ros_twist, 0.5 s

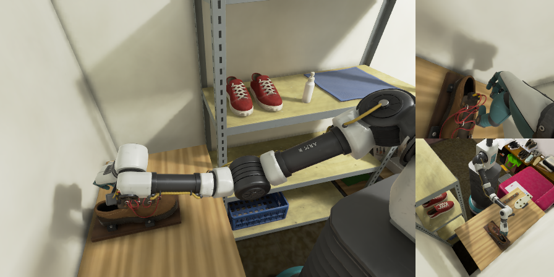R 646 -500 185, -2 -23 -97, 84 -54 11, 26, tips 15 18 107, 16 76 108, 6 44 74, -10 40 66, -21 39 60. Base. Camera 501 34 734, -26 -74 -62, -93 37 -6

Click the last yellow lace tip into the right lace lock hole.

twist: {linear: {x: -0.118, y: 0.137, z: 0.120}, angular: {x: 0.00, y: 0.00, z: 0.00}}
gripper: {position: 0.028}
thumb: {thumb_x: 0.000, thumb_y: 0.000, thumb_z: 0.000}
index: {index_x: 0.000, index_y: 0.000, index_z: 0.000}
middle: {middle_x: 0.000, middle_y: 0.000, middle_z: 0.000}
ring: {ring_x: 0.000, ring_y: 0.000, ring_z: 0.000}
little: {little_x: 0.000, little_y: 0.000, little_z: 0.000}
cmd_vel: {linear: {x: 0.000, y: 0.000}, angular: {z: 0.000}}
